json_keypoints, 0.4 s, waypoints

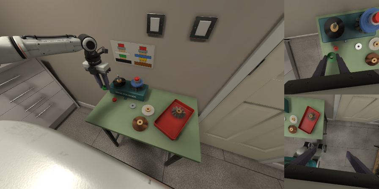R 320 -312 373, 0 0 -100, 0 -100 0, 128. L 464 416 136, 0 0 -100, 6 -100 0, 38. Base. Head 22 48. Camera 143 30 547, 62 25 -74, 38 -93 0
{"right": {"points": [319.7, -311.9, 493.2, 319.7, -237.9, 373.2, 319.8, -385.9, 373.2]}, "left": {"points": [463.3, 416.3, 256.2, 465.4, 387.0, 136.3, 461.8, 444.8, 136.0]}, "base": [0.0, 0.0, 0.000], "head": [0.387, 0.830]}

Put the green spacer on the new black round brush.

{"right": {"points": [319.8, -312.1, 493.2, 319.8, -238.1, 373.2, 319.9, -386.1, 373.2]}, "left": {"points": [556.9, 399.3, 311.2, 558.0, 389.2, 191.2, 556.7, 409.1, 191.2]}, "base": [-0.2, 0.0, 0.000]}
